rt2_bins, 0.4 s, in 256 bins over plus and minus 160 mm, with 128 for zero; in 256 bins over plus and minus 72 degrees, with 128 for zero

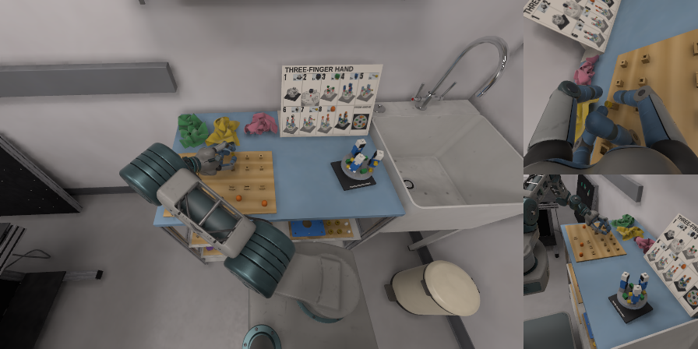R 540 274 70, 60 -63 -49, -33 36 -87, 0, tips 0 -32 158, 20 0 158, 0 -24 98, -20 0 158. Base. Head -2 57. Camera 10 161 731, 55 -2 -83, -3 -100 0

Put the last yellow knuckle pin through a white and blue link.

0 141 133 118 127 128 130 255 128 128 128 128 128 128 128 128 128 128 128 128 128 128 128 128 128
